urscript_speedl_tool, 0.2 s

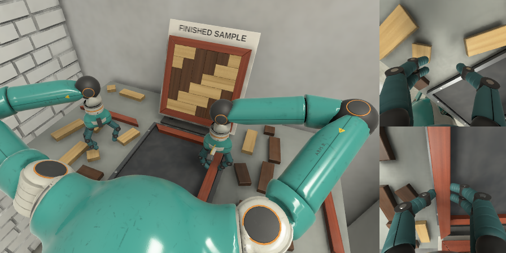R 104 611 489, 0 100 1, -93 0 36, 24, tips 0 -21 145, 12 20 146, -12 21 146. L -303 615 596, 0 100 -1, 87 0 49, 54, tips 0 36 145, 12 -35 146, -12 -35 146. Base. Camera 680, 2 66 75, 100 -3 0

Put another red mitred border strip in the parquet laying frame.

speedl(in_tool([0.027, 0.041, 0.030, 0.01, 0.02, -0.04]), a=5) # right
rq_move(236) # right
set_thumb([0.000, 0.000, 0.000]) # right
set_index([0.000, 0.000, 0.000]) # right
set_middle([0.000, 0.000, 0.000]) # right
speedl(in_tool([0.043, -0.173, 0.016, -0.01, 0.02, 0.39]), a=5) # left
rq_move(147) # left
set_thumb([0.000, 0.000, 0.000]) # left
set_index([0.000, 0.000, 0.000]) # left
set_middle([0.000, 0.000, 0.000]) # left
set_base([0.000, 0.000, 0.00])
